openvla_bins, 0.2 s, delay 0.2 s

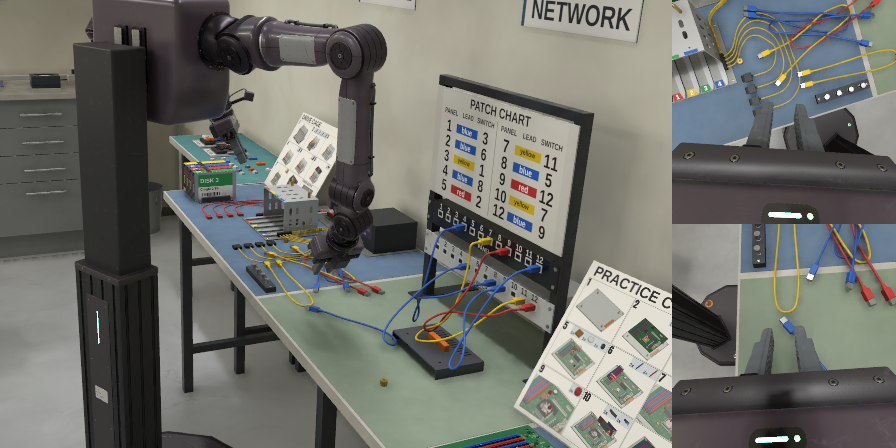R -31 101 1832, -32 52 79, 90 -10 43, 23. L -253 -180 2158, 39 87 31, 4 32 -95, 23. Base. Camera 805, 4 -95 -31

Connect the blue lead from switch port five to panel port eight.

130 129 133 132 99 121 53 128 128 128 128 128 128 53 128 128 128
